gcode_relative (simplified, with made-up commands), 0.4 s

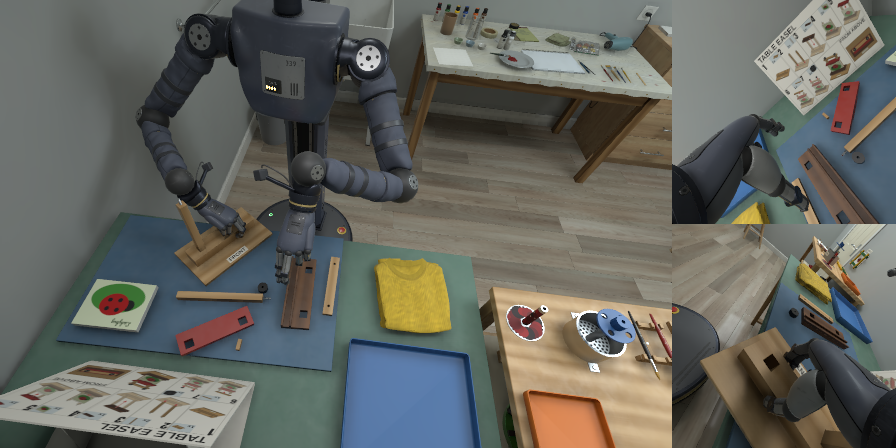R 397 -106 49, 0 0 -100, 7 100 0, 48, tips 22 14 125, 22 81 125, 6 75 125, -10 43 56, -22 42 51. L 557 151 243, 0 0 -100, -100 0 0, 96, tips 15 12 123, 23 -106 124, 6 -106 125, -10 -40 66, -21 -39 59. Base. Camera 942 306 922, -60 -8 -80, -22 97 6

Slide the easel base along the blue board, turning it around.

T1 G91 G1 X0.0 Y0.7 Z0.0 A-0.3 B-0.1 C16.7 S32.9
T1 M100 (thumb) -2.1 2.0 -1.0
T1 M100 (index) 1.6 -1.2 -0.1
T1 M100 (middle) -0.3 -1.2 0.0
